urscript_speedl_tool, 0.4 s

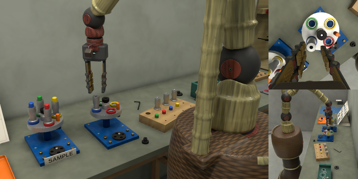R -148 410 1040, 0 100 0, 99 0 -13, 38. Base. Camera 618, 0 37 93, 100 -1 0

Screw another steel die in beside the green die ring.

speedl(in_tool([0.082, 0.113, -0.035, 0.01, 0.00, -0.65]), a=5)
rq_move(181)
set_base([0.000, 0.000, 0.000])
